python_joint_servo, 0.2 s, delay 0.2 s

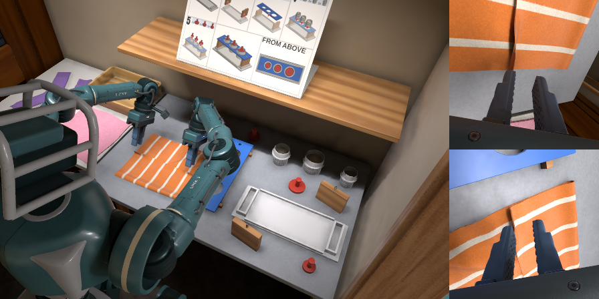R joints 92 9 -111 49 125 -99 -50, 495 -90 62, -51 3 -86, -86 4 51, 20. L joints 93 10 -115 45 -57 103 -62, 509 137 61, -51 5 -86, -86 5 51, 20. Torso joints 351. Base. Camera -224 -481 1012, 64 23 -73, 37 -93 3
right.servo_j([1.603, 0.162, -1.935, 0.860, 2.187, -1.732, -0.875])
right.gripper.move(0.020)
left.servo_j([1.616, 0.175, -2.004, 0.786, -0.992, 1.794, -1.081])
left.gripper.move(0.020)
torso.move(0.351)
base.move(0.000, 0.000, 0.000)

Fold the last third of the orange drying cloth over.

right.servo_j([1.644, 0.152, -1.931, 0.842, 2.102, -1.659, -0.884])
right.gripper.move(0.025)
left.servo_j([1.647, 0.159, -1.994, 0.750, -1.048, 1.704, -1.104])
left.gripper.move(0.026)
